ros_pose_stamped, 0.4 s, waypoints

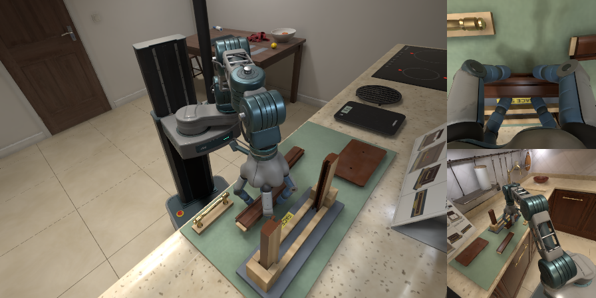R 601 -28 1006, 5 2 -100, 54 84 4, 55, tips 0 -37 156, 38 0 157, 0 37 157, -37 0 157. Base. Camera 899 -276 1500, -70 34 -63, 50 86 -9
pose: {position: {x: 0.6005, y: -0.0278, z: 1.0059}, orientation: {x: 0.281, y: 0.959, z: 0.016, w: 0.021}}
gripper: {position: 0.0548}
thumb: {thumb_x: 0.0000, thumb_y: -0.0370, thumb_z: 0.1565}
index: {index_x: 0.0379, index_y: 0.0000, index_z: 0.1567}
middle: {middle_x: 0.0000, middle_y: 0.0368, middle_z: 0.1567}
ring: {ring_x: -0.0373, ring_y: 0.0000, ring_z: 0.1570}
base: {forward: 0.0000, left: 0.0000, turn_left: 0.000}

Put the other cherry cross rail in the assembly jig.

pose: {position: {x: 0.6014, y: -0.0303, z: 1.0531}, orientation: {x: 0.525, y: 0.836, z: 0.122, w: 0.102}}
gripper: {position: 0.0398}
thumb: {thumb_x: 0.0000, thumb_y: -0.0306, thumb_z: 0.1544}
index: {index_x: 0.0270, index_y: 0.0000, index_z: 0.1533}
middle: {middle_x: 0.0000, middle_y: 0.0246, middle_z: 0.1527}
ring: {ring_x: -0.0241, ring_y: 0.0000, ring_z: 0.1526}
base: {forward: 0.0001, left: 0.0000, turn_left: 0.000}
